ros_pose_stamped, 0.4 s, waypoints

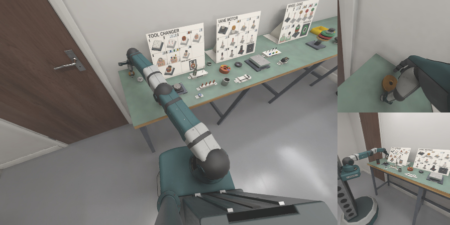R 781 387 874, -4 17 -99, 97 24 0, 48, tips 15 4 124, 15 92 125, 6 44 72. Base. Camera 8 166 1483, 52 -5 -85, -10 -99 0
pose: {position: {x: 0.7805, y: 0.3866, z: 0.8742}, orientation: {x: -0.615, y: -0.784, z: -0.053, w: 0.067}}
gripper: {position: 0.0484}
thumb: {thumb_x: 0.0153, thumb_y: 0.0044, thumb_z: 0.1245}
index: {index_x: 0.0153, index_y: 0.0919, index_z: 0.1252}
middle: {middle_x: 0.0061, middle_y: 0.0436, middle_z: 0.0717}
base: {forward: 0.0000, left: 0.0000, turn_left: 0.000}

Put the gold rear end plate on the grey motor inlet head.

pose: {position: {x: 0.7792, y: 0.3831, z: 0.8742}, orientation: {x: -0.719, y: -0.654, z: -0.176, w: 0.156}}
gripper: {position: 0.0441}
thumb: {thumb_x: 0.0152, thumb_y: 0.0065, thumb_z: 0.1245}
index: {index_x: 0.0153, index_y: 0.0878, index_z: 0.1250}
middle: {middle_x: 0.0061, middle_y: 0.0436, middle_z: 0.0744}
